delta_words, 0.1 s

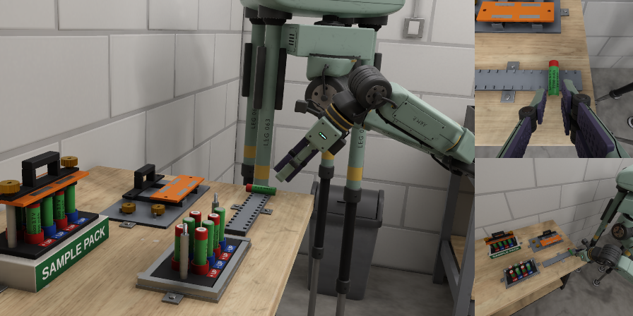R 119 298 1056, -60 79 16, 26 -1 97, 20. Base. Camera 1165, 1 25 97, 100 -6 0

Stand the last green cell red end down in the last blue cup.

R down 2 tipaway 0 B500500500
